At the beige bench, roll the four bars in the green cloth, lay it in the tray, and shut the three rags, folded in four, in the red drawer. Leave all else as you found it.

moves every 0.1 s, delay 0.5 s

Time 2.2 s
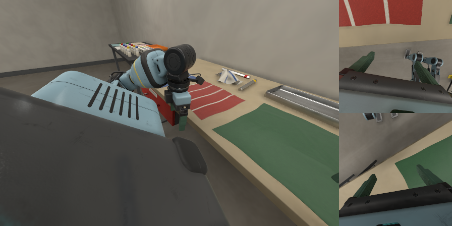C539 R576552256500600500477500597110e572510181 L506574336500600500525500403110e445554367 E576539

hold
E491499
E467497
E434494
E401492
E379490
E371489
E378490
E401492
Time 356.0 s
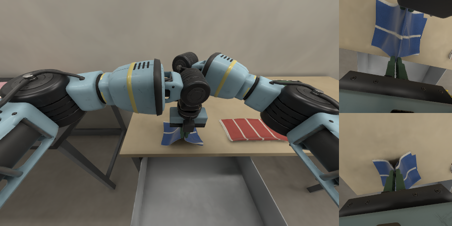C543 R513586346500600492600500500005e570540300 L513587316500600505600500500006e437532300 E500543

R505498504499513500500 L491498506500513500500e492504501
R505498504500514500500 L491498506500514500500e493504501
R505499503500514500500 L491498506500514500500e492500500
R504498502500513500500 L491498507500513500500e493500500
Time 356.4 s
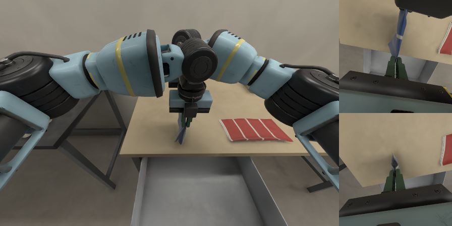C543 R513572346500600492600500497005e569531300 L512572317501600505600500497006e437525298 E500543

R504498503500513500500 L492498507500513500500
R504500502500513500500 L491500507500513501500
R504498502500514500500 L492498508500513500500
R504499502500514500500 L492499508500513500500
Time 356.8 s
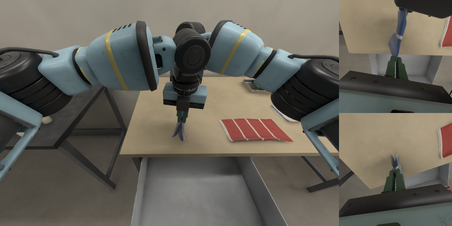C543 R515570348499600492597500477005e570529299 L508570319502600505597500477005e433525298 E500543

R504499501500513500500 L492499508500514500500
R503499501500513500500 L492499508500514500500
R503500501500514500500 L492500509500513500500
R503500500500514500500 L492500509500513500500
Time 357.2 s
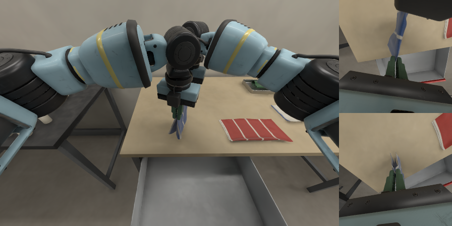C543 R517570349497600493591500458005e572529299 L505570323502600505590500457005e430527298 E500543

R503500500500513500500 L493500509500514500500
R503500500500513500500 L493500509500514500500
R503500499500513500500 L493500510500513501500
R502500499500513500500 L494500510500513501500
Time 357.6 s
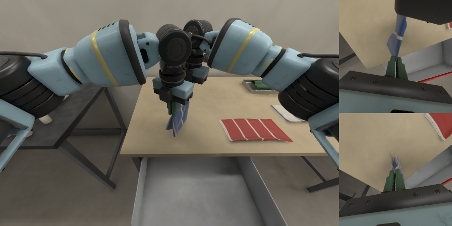C543 R518569350495600494580500440005e574529299 L501570326504600504580500439005e427528299 E500543

R501500499499514500500 L495500510500513500500
R501500499499514500500 L494500511501513500500e496500499
R502500499500513500500 L494500511501514500500e497499499
R501500499500513500500 L495499510500514500500e500498500
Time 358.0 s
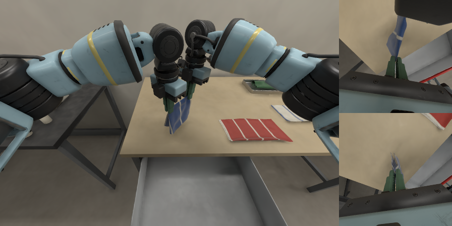C543 R520570349494600495565500424005e576529298 L498570330504600503565499424005e426529299 E500543

R501499498500513500500 L495500510500513500500
R500500498500513500500 L495500511500513500500
R500499498500514501500 L496500512500513500500
R500500498500514500500 L497500511500513500500
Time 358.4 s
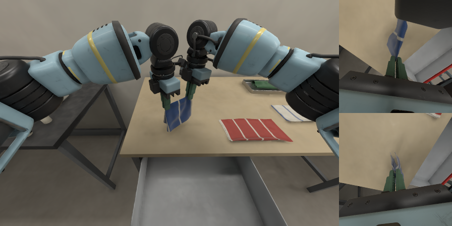C543 R520569349493600495548499412005e578529298 L495569335505600503548500412005e425529298 E500543

R499500498500513500500 L497500511500513500500
R498500498500513500500 L496500511500513500500
R499500498500511500500 L497500510500512500500
R499500499500509500500 L499500508501509500500
